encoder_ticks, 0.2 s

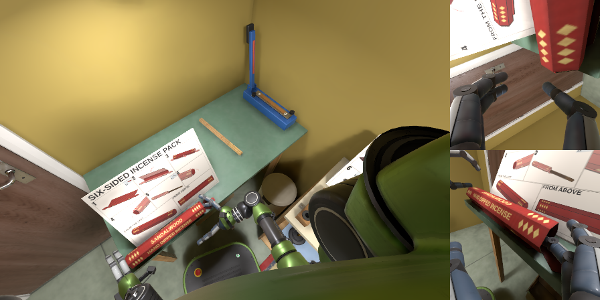R joints 0 -22 92 72 -96 -26, 338 6 839, 46 87 -17, 88 -44 18, 126, tips 0 -104 126, 12 74 146, -12 27 148. L joints -57 -55 129 -35 -92 78, 266 321 903, 81 50 -31, -47 23 -85, 57, tips 0 38 145, 12 -36 147, -12 -36 147. Torso joints 667. Base. Head -20 57. Camera 130 -23 1660, 49 -19 -85, -34 -94 1
2044,1793,3092,2869,959,1752,126,0,-104,126,12,74,146,-12,27,148,1399,1421,3516,1655,1002,2938,57,0,38,145,12,-36,147,-12,-36,147,667,0,0,2048,1819,2699

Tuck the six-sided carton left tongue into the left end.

2081,1800,3092,2858,923,1751,126,0,-104,126,12,74,147,-12,31,147,1407,1413,3532,1591,1012,2778,57,0,38,145,12,-37,147,-12,-37,146,667,0,0,2048,1818,2699
